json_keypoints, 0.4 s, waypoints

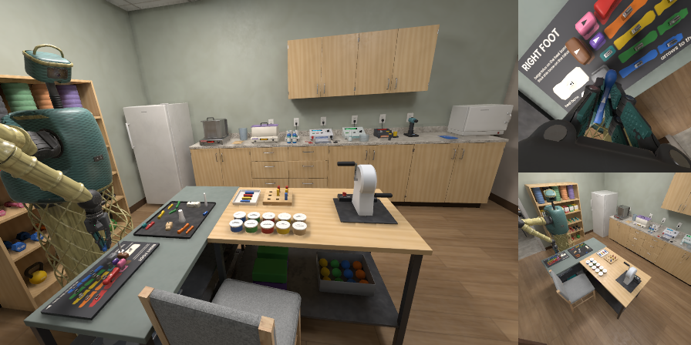R 435 -327 103, 0 0 -100, -84 -55 0, 13. Base. Camera 1313 -1060 712, -16 93 -33, 99 15 -6
{"arm": {"points": [434.2, -327.1, 222.7, 448.7, -317.9, 102.7, 420.8, -336.1, 102.6]}, "base": [0.0, 0.0, 0.000]}

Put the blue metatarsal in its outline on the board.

{"arm": {"points": [420.9, -383.9, 217.5, 431.2, -383.4, 97.6, 411.4, -386.3, 97.5]}, "base": [0.1, 0.0, 0.000]}
